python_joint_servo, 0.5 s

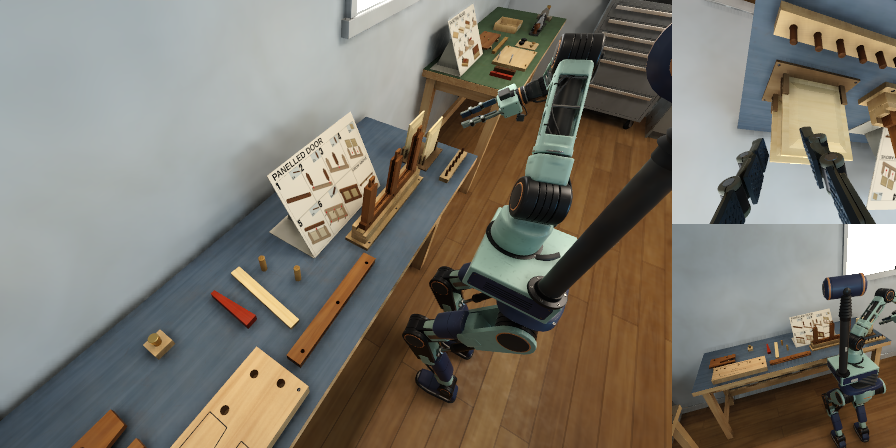R joints 72 41 -12 88 63 77 -145, 341 -486 172, 77 22 -60, -43 87 -23, 42. Torso joints 307. Base. Camera 127 763 835, 37 -56 -74, -83 -56 1
arm.servo_j([1.252, 0.721, -0.212, 1.532, 1.100, 1.342, -2.526])
arm.gripper.move(0.042)
torso.move(0.307)
base.move(0.000, 0.000, 0.000)

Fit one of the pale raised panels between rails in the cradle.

arm.servo_j([1.048, 0.654, -0.254, 1.415, 0.793, 1.315, -2.502])
